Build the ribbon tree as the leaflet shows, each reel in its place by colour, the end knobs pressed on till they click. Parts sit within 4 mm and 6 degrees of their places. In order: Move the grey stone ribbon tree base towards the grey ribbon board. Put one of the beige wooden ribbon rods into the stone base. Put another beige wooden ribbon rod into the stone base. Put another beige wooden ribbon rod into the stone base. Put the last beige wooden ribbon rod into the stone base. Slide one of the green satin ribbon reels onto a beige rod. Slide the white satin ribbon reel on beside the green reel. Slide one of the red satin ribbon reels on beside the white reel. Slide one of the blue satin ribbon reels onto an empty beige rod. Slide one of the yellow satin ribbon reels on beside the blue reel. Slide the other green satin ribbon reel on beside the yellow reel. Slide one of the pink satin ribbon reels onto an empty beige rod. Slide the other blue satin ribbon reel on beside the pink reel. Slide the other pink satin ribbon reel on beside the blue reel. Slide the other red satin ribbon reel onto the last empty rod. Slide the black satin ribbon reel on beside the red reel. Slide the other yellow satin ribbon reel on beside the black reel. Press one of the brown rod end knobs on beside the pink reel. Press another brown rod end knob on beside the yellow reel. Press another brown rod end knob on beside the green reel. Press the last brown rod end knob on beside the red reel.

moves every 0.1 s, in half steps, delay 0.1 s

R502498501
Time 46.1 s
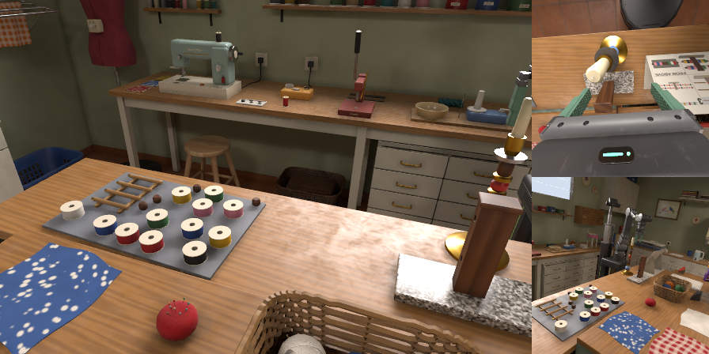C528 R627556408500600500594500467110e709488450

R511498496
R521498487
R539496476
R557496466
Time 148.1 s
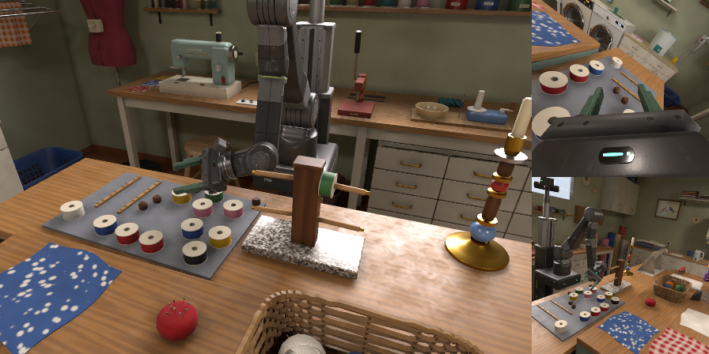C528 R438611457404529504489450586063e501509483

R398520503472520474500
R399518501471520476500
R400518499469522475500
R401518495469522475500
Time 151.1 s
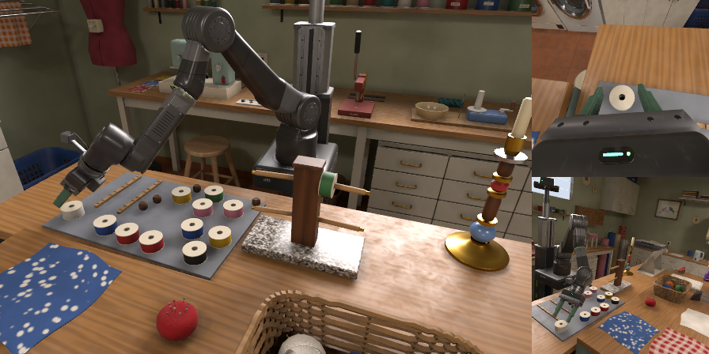C528 R368624455430571511516500599063e464524491

R498526504
R498540504
R502544501
R502536501
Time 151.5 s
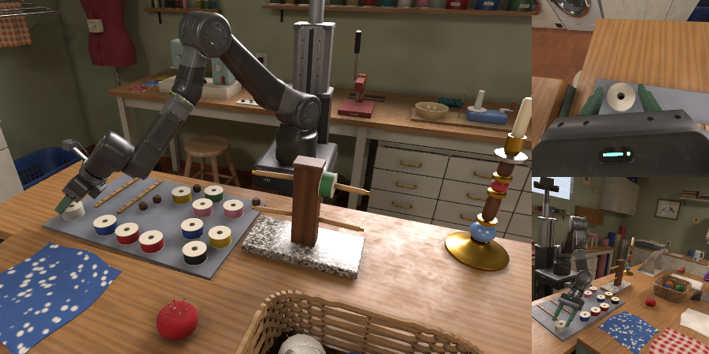C528 R367630456430571511516500599063e462527490

R502520501
R502508501
hold
hold
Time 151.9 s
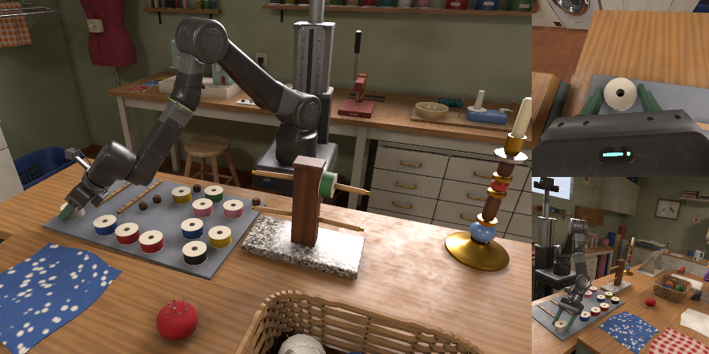C528 R367635456430571511516500599063e460530488

R502498501499500502460
R502498501499500502460
R504498502500500500460
R504498502500500500460
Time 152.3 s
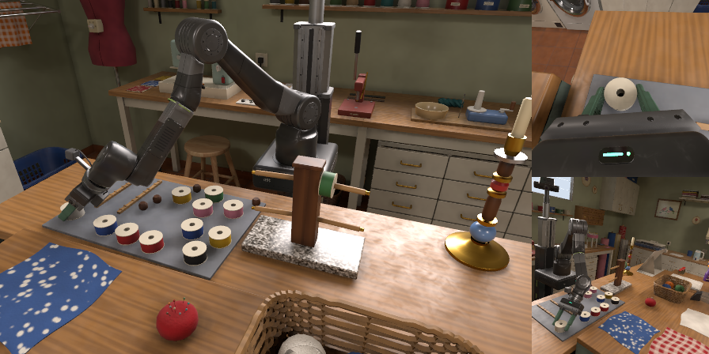C528 R367635456430570511516500599052e460530488

R502498501500500500490
R502498501500500500490
R502498501500500500490
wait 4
R502484501
R504470502
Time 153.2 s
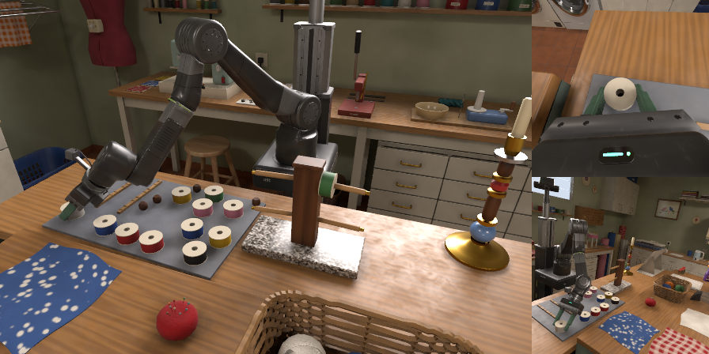C528 R367635456430571511516500599052e460530488

R510464502
R520468504
R541472507
R563478511
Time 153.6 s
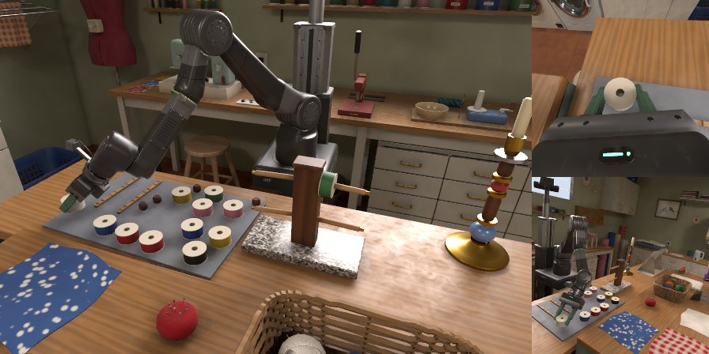C528 R370628456430571511515500599052e463526490

R584478513
R598478515
R605478514502498501500
R606480512505496502500
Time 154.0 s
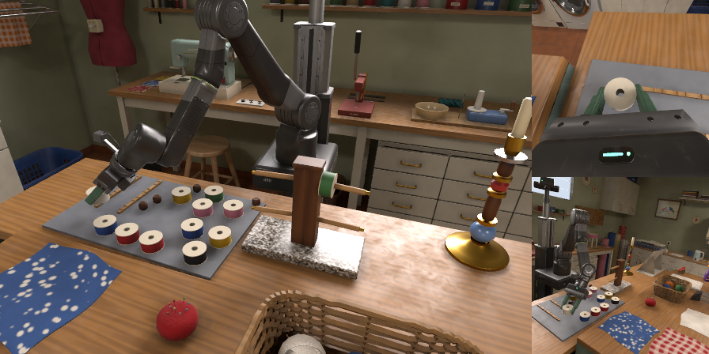C528 R388624459430570511515500599052e472516492

R607480510513492506500
R607480510521488512500
R606482508526482516500
R607482506529480517500
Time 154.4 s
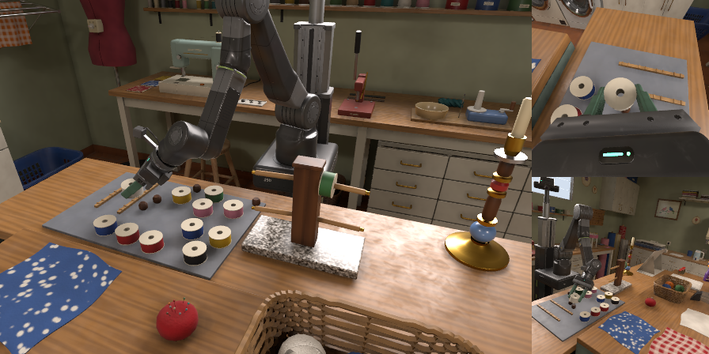C528 R411620461424564513508489599052e485508494

R608482504531478518500
R607484501531478518500
R605486501531478518500
R606486499531480518500
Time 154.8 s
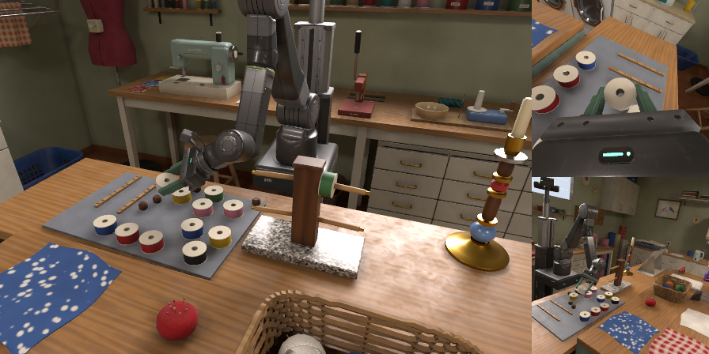C528 R434616461415551512495468594052e498505490

R607486495533480519500
R606488493533478519500
R607488491531478518500
R607488486531480518500
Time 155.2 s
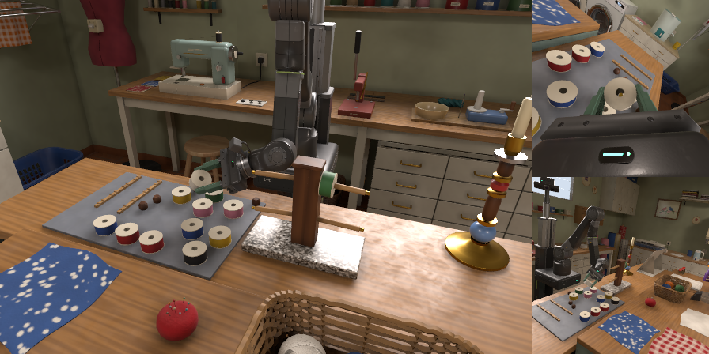C528 R454614460408537509487448584052e514506483

R608490484531480518500
R607492482531478518500
R607490480531478518500
R606490477533480519500
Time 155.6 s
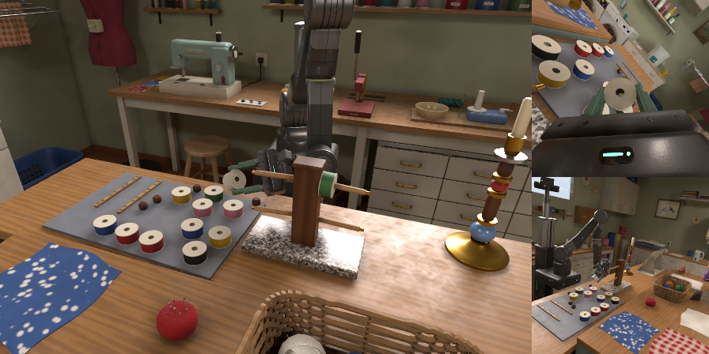C528 R479611456402522499483426565052e534510477

R606492473533480519500
R605494470531478518500
R606492468531478518500
R604490468531478518500
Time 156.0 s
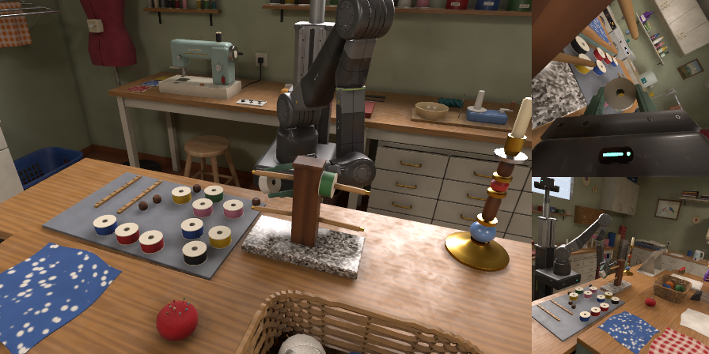C528 R502609449401510487485411543052e554515477

R602492462529478517500
R599492459529478517500
R598490456531478518500
R599490454529480517500
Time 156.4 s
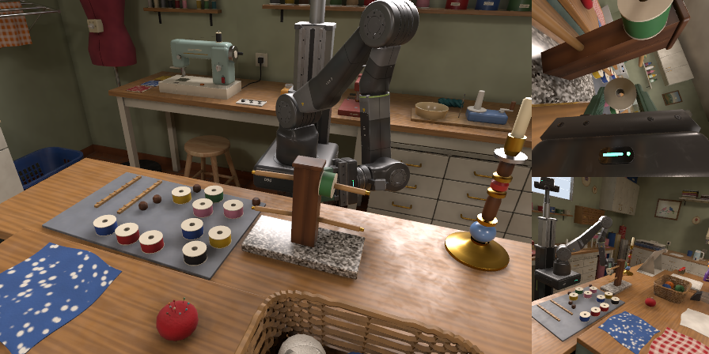C528 R525608441404502472493402519052e570520480

R597490449526482516500
R594488446522484514500
R587486447514488508500
R580486448506492505500
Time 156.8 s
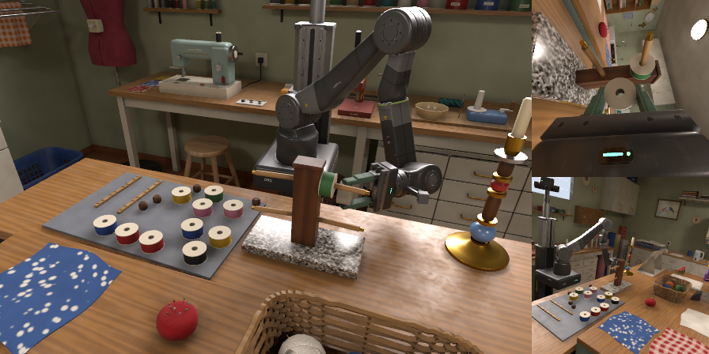C528 R546606429408497461503400500052e579524482

R564486454
R547488464
R528490475
R515494485
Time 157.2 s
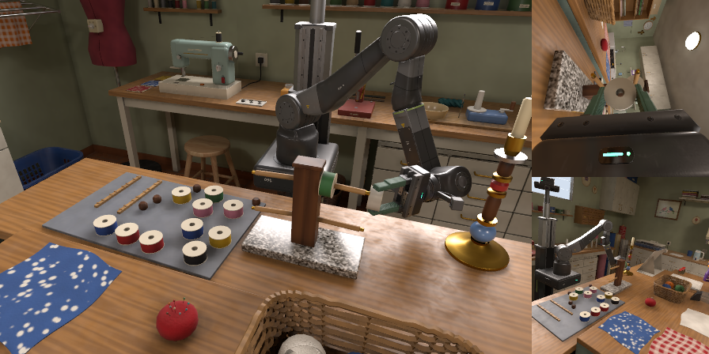C528 R559603420409497459504400499052e584527482

R506496492
R502496496
hold
R499498502
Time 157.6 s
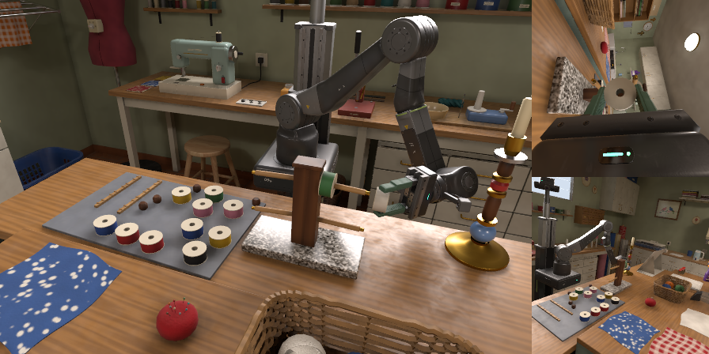C528 R560602418409497458504400499052e584528482

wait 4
R495500502
hold
hold
hold
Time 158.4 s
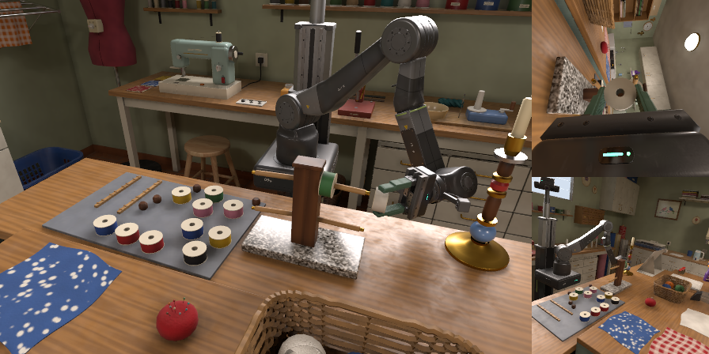C528 R560603418409497458504400499052e584528481

R494490493
R491482481
R485472469500502500500
R482464461
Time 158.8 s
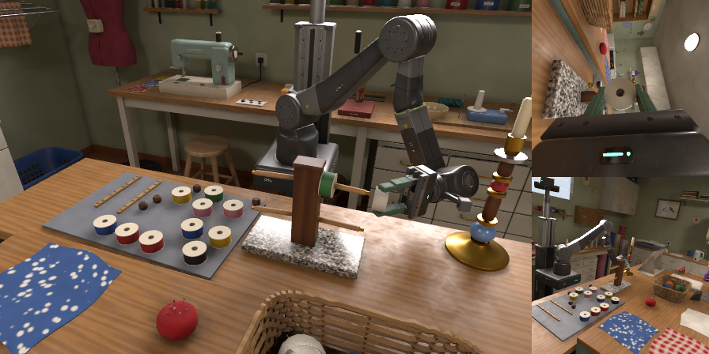C528 R559600415409497459504400499052e582528481

R479466464500502500500
R479472473
R481484489
R482492501
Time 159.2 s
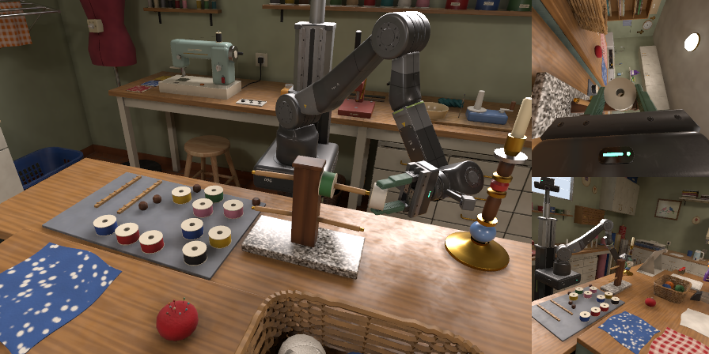C528 R555595408408497460504400498052e577526479

R482496507
R481496509
R480496511
R477498512
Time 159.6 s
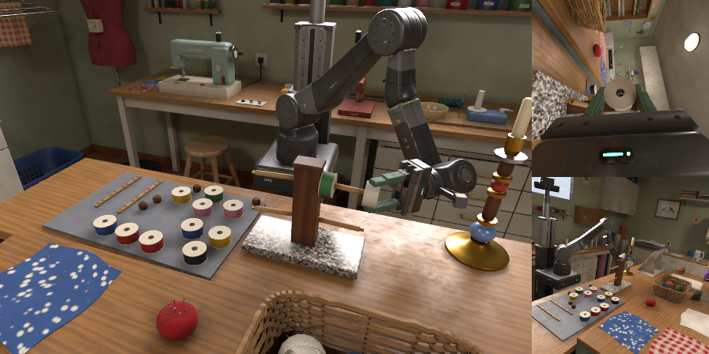C528 R551594409409497460504400499052e575524479

R469498515
R460496517500498500500
R453496521
R455496524
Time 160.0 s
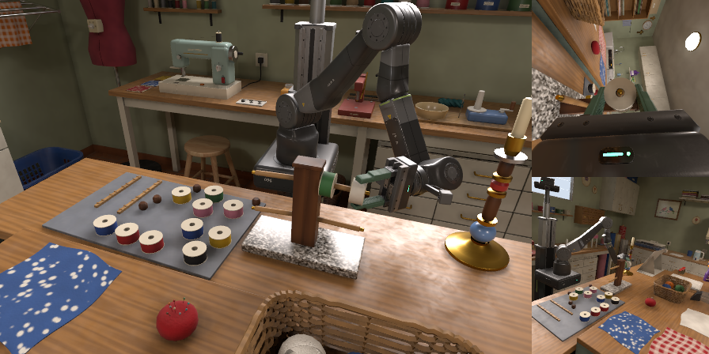C528 R544593412409497459504400499052e571521479

R466496518
R478496510500498500500
R489498506
R494498504500500500511
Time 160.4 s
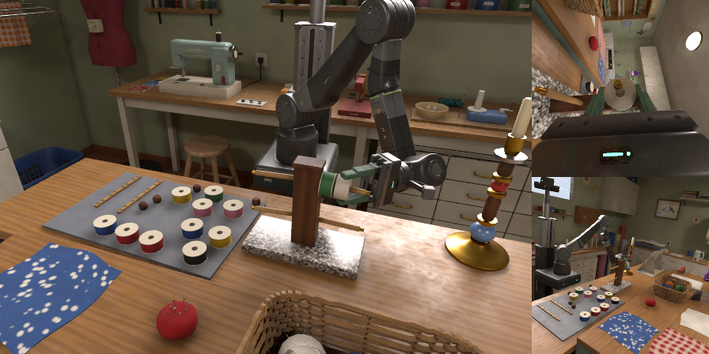C528 R538593415409497458504400499052e567518480

hold
hold
hold
hold
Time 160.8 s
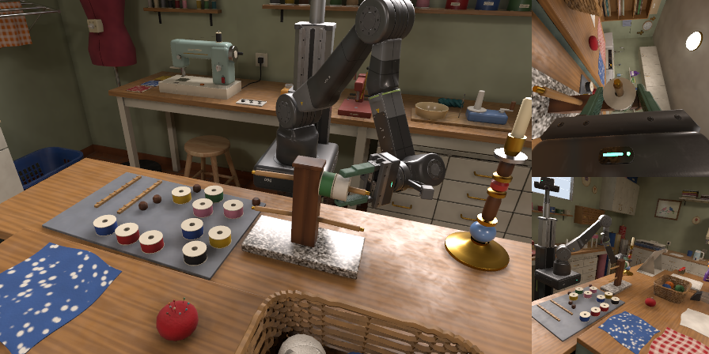C528 R537593415409497458504400498063e567517480

hold
hold
hold
R502500514
R509500530
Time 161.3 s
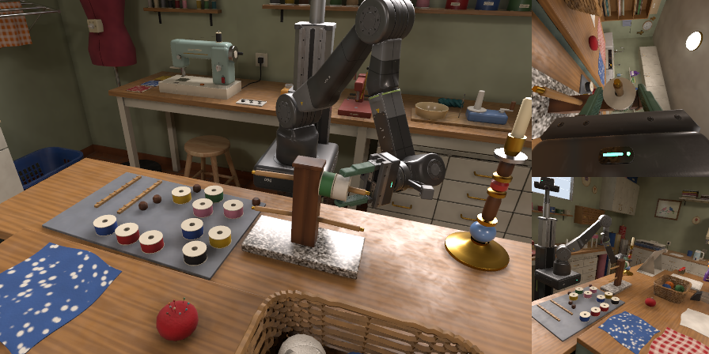C528 R537593415409497458504400498063e567517480

R514498543
R512496551
R499490556
R483482558
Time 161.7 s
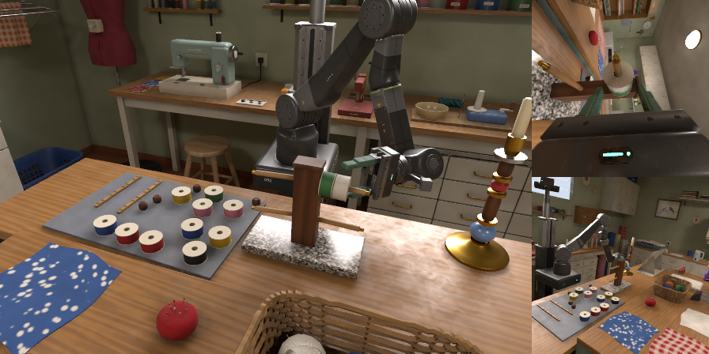C528 R540593423409497458504400498063e570515485

R461474564497502497500
R445468570494504493500
R432466570485508485500
R422466566474512475500
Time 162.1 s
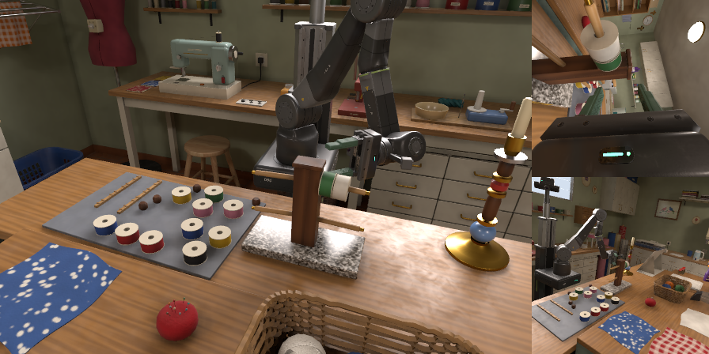C528 R531587438409499459501400502063e566507493

R414468556465518469500
R407474546463520466500
R401480530463520464500
R398484518463518464500
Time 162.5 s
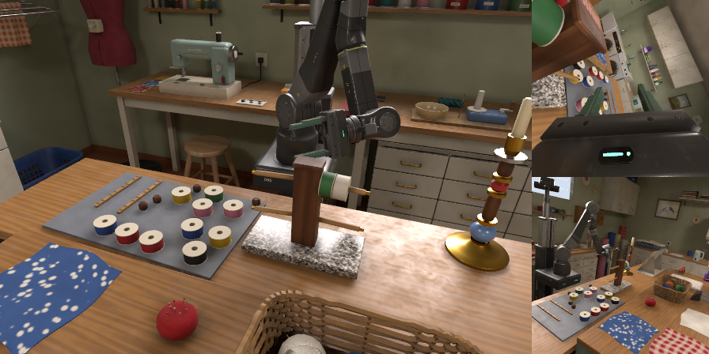C528 R515581448406509468482405524063e552496505

R398490503461518465500
R398498492461518465500
R401508478463518464500
R402514470463518464500
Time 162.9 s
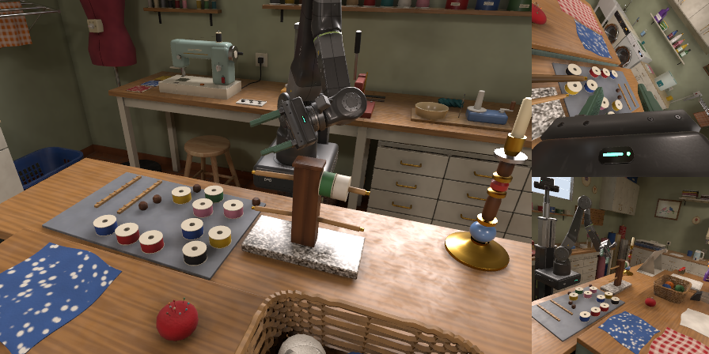C528 R490580449407529477463426556063e536490514

R406520460461518465500
R409526458461518465500
R413532455463518464500
R416536454463518464500
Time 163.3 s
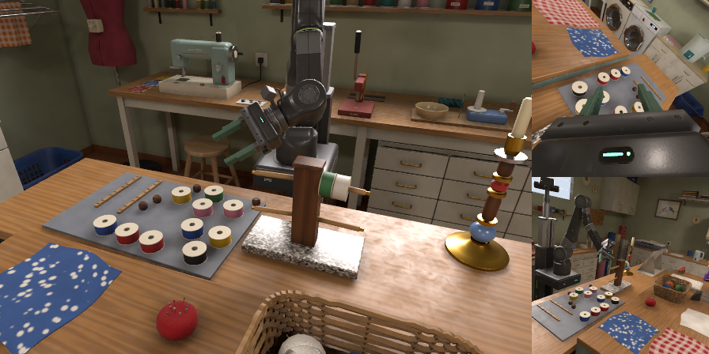C528 R470585441414547479457456579063e526490514

R416542452461518465500
R418548453463516466500
R422552454469512471500
R423556457478508479500
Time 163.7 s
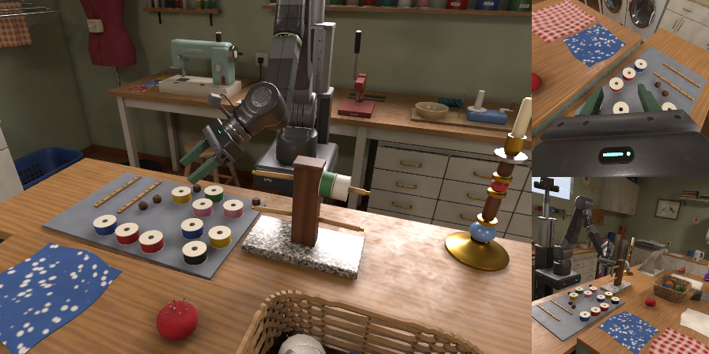C528 R452594431425561475462491592063e516493507

R425564462489504491500
R429570468
R440574473
R452574481
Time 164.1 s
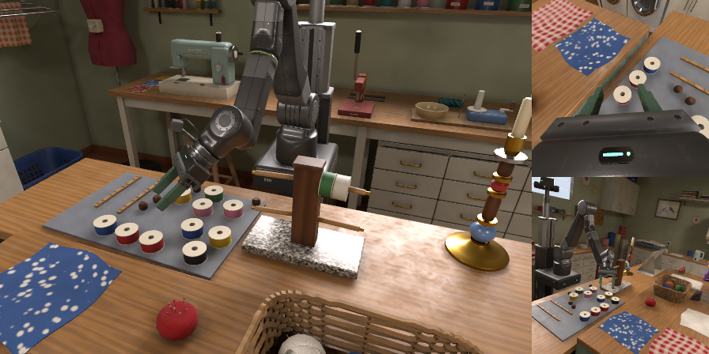C528 R438606425428564473465500594063e504500495

R468566488
R483554495
R495536498
R498522499
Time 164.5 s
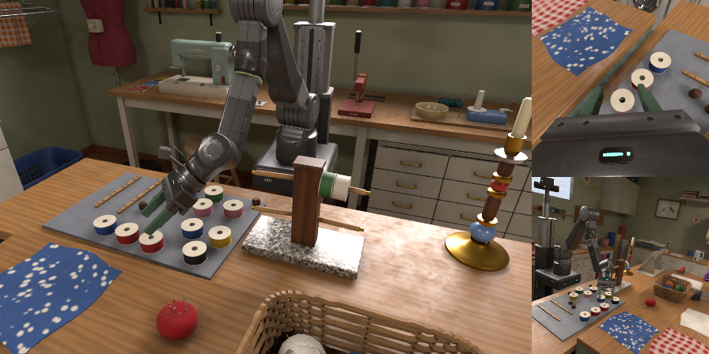C528 R430620421428564473464500593063e494509486

R500510500
hold
R502500501
hold
hold
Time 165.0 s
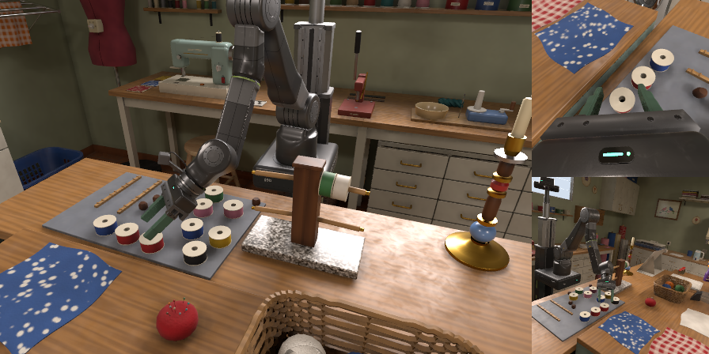C528 R430623421428564473464500593063e492511484

hold
hold
hold
R504498502
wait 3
R499512502
R497526503
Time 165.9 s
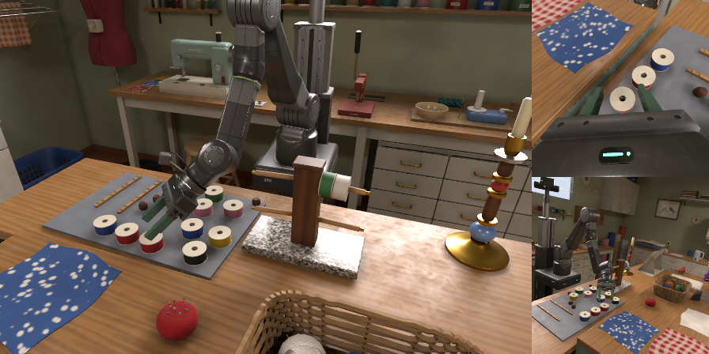C528 R430623421428564473464500593063e492511484

R497540503
R499544502
R501538503
R501522503
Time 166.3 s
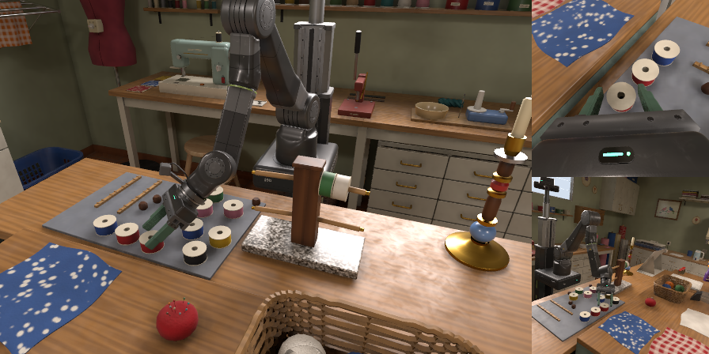C528 R430630421428564473464500593063e489516481

R501508503
hold
R502500501
R502500501498500499460
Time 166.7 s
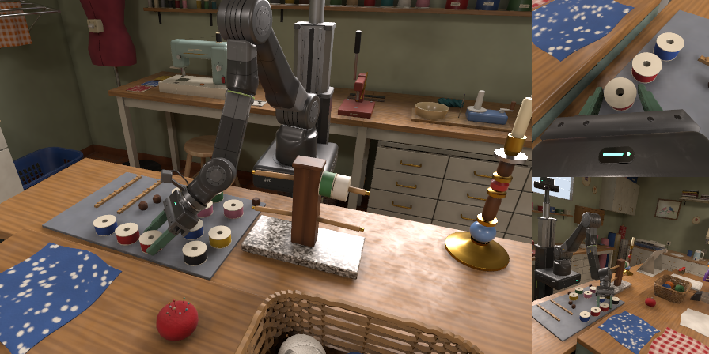C528 R429634422428564473464500593063e487518479

R502500501498500499460
R499498502500500500460
hold
R502498501
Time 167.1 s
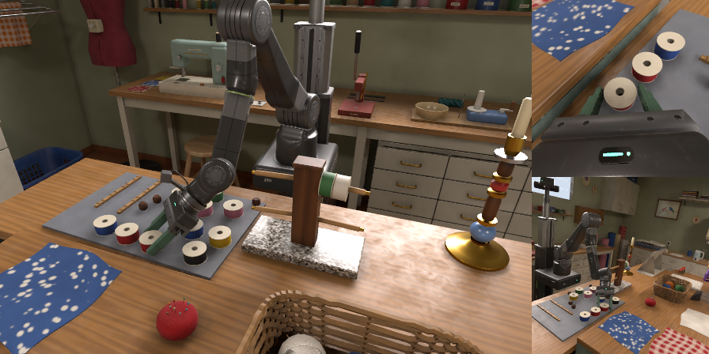C528 R429635421429564472464500593055e487518479

R502500501500500500490
R502500501500500500490
R502500501500500500490
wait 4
R502484501
R501470503
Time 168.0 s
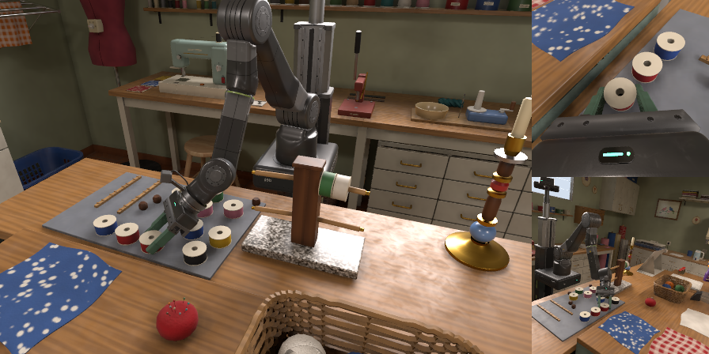C528 R429635421429564472464500593052e487518479

R504464511
R509464519
R519464535503498503500
R532464551508496506500
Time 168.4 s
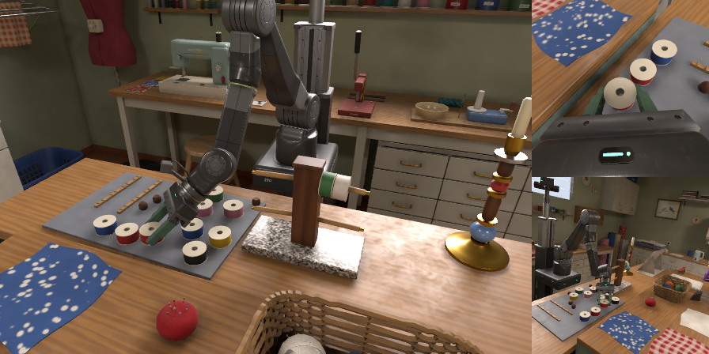C528 R430628423429564472464500593052e490513483

R547458567517490512500
R558454572523486517500
R568454569529482519500
R576456565532480521500
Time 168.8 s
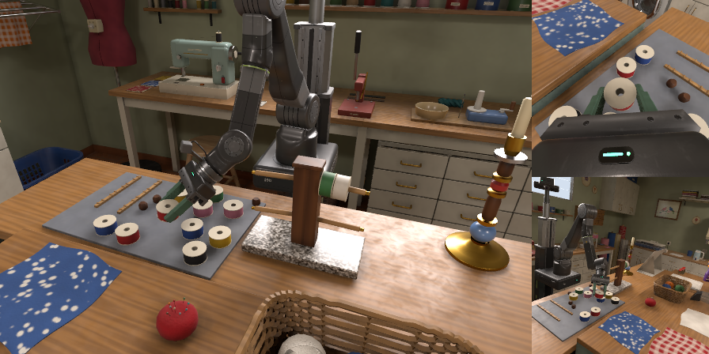C528 R440620436425561474458487590052e497504492

R583458559533480524500
R589460551531480523500
R593462541531480523500
R597466532533480524500
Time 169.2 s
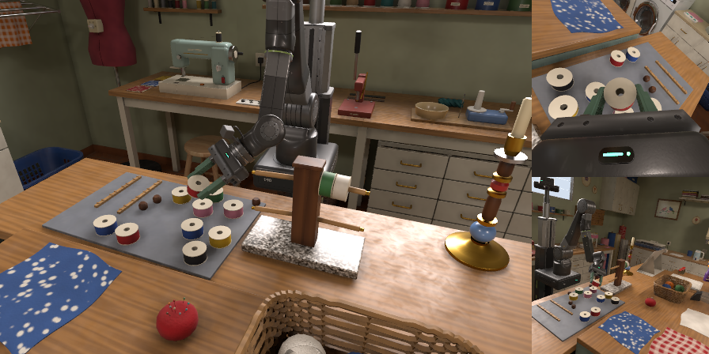C528 R454612447420556476450463578052e511496500

R599470522533480524500
R604472513531480523500
R605476505531480523500
R606478497534480522500
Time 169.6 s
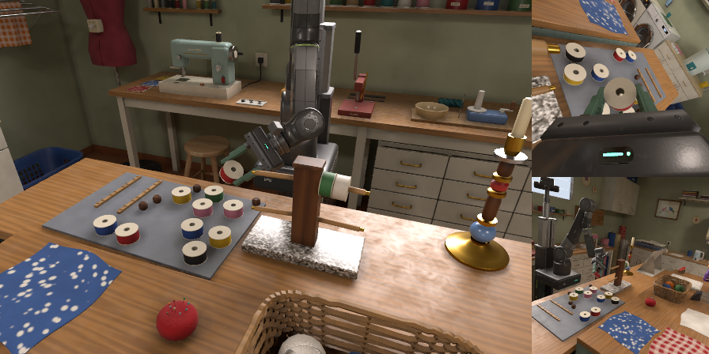C528 R475605453416548475448438559052e527494503

R608482489534480522500
R608484483531480523500
R606488477531480523500
R604490472531480523500
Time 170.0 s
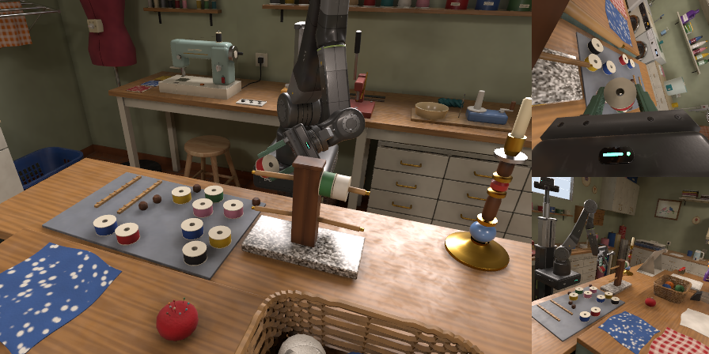C528 R498600452412540473453418533052e543495504

R605492466532480521500
R602492462532480521500
R599492459531480523500
R599494454531480523500
